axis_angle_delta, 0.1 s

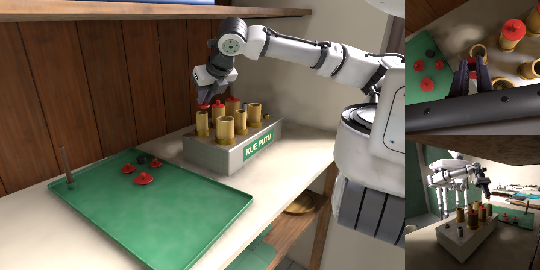R 750 -89 219, 62 -9 -78, -13 -99 1, 13. Base. Camera 154 345 420, 75 -53 -40, -59 -81 -3

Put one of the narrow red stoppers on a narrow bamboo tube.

position: 0.6 -0.4 -0.2; rotation: 0.00 0.00 1.00 8.5; gripper: 0.0
